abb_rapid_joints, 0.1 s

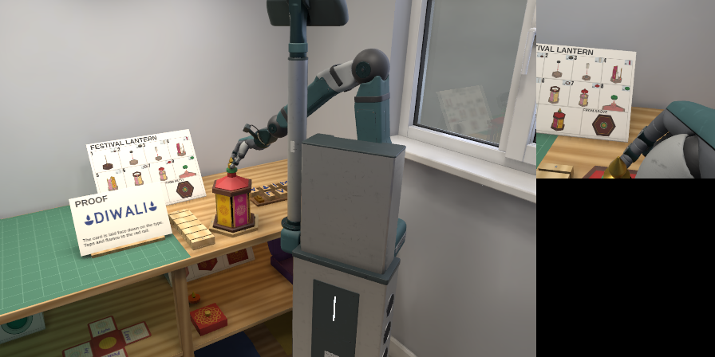R joints -85 -3 133 -2 50, 68 496 239, -42 43 -80, 68 74 3, 10, tips 18 29 124, 15 64 125, 6 45 62. Torso joints 568. Base. Camera -1044 -347 729, 79 49 -37, 53 -85 -1
MoveAbsJ [-85.0,-2.7,132.6,-1.8,49.7], vmax, fine, tool0;
g_MoveTo 10.2;
Set_thumb [17.6,29.2,124.4];
Set_index [15.2,63.8,125.0];
Set_middle [6.2,44.9,62.4];
Set_torso [568.0];
Set_base [0.0,0.0,0.0];

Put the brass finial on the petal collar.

MoveAbsJ [-85.0,-2.5,132.7,-2.0,49.7], vmax, fine, tool0;
g_MoveTo 0.0;
Set_thumb [17.6,29.8,123.9];
Set_index [15.3,62.9,124.5];
Set_middle [6.2,45.0,62.4];
Set_base [0.2,0.0,0.0];
